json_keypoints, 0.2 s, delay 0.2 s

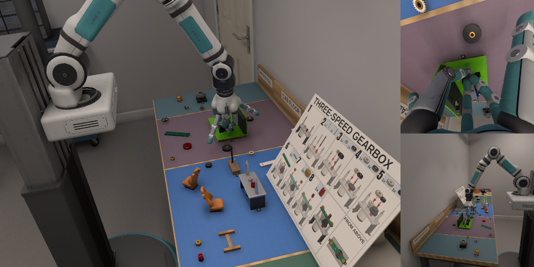R 549 41 63, 5 18 -98, -40 90 15, 9, tips 0 -12 147, 111 -36 131, 7 10 147, -8 10 147, -113 -37 129. Base. Camera 313 -1048 709, 10 85 -52, 98 -18 -11
{"arm": {"points": [543.5, 19.1, 180.8, 555.3, 28.1, 60.9, 543.7, 54.1, 65.2], "thumb": [0.0, -12.2, 147.1], "index": [111.5, -36.2, 130.5], "middle": [7.5, 9.9, 147.1], "ring": [-7.5, 10.1, 146.7], "little": [-112.9, -36.9, 129.1]}, "base": [0.0, 0.0, 0.000]}

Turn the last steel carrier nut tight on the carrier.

{"arm": {"points": [544.0, 19.5, 173.9, 548.1, 31.6, 54.1, 551.3, 51.0, 57.9], "thumb": [0.0, -3.7, 143.2], "index": [111.8, -36.3, 130.2], "middle": [2.8, 4.0, 143.7], "ring": [-4.1, 5.3, 145.1], "little": [-112.0, -36.6, 129.7]}}
